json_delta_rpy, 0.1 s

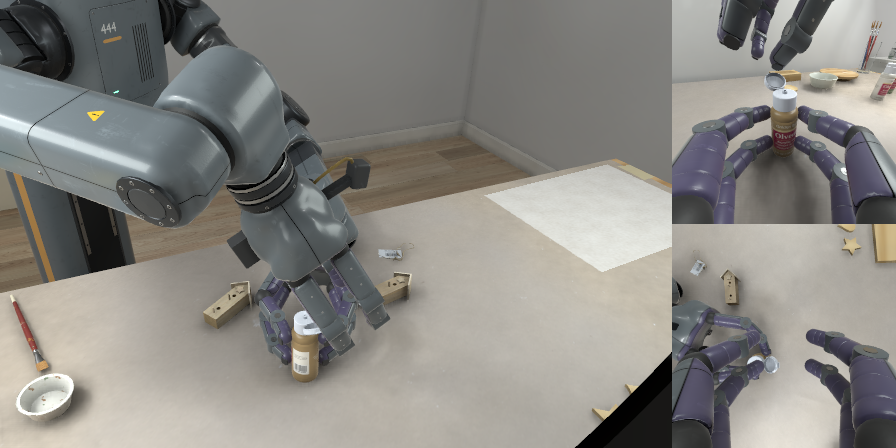R 717 -417 143, 28 31 -91, 74 -67 0, 57, tips 22 -38 176, 22 38 176, -22 38 176, -22 -38 176. L 664 -390 46, 33 -92 -21, -94 -34 1, 30, tips 22 24 176, 22 -25 176, -22 -23 176, -22 23 176. Camera 863 -843 525, -29 80 -52, 94 35 2

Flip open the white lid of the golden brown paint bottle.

{"right": {"position": {"x": -3.1, "y": 0.3, "z": 7.1}, "grip": 0.40}, "left": {"grip": 0.23, "thumb": {"thumb_x": 0.0, "thumb_y": 1.5, "thumb_z": 0.1}, "index": {"index_x": 0.0, "index_y": -1.5, "index_z": 0.1}, "middle": {"middle_x": 0.0, "middle_y": -1.5, "middle_z": 0.1}, "ring": {"ring_x": 0.0, "ring_y": 1.5, "ring_z": 0.1}}}
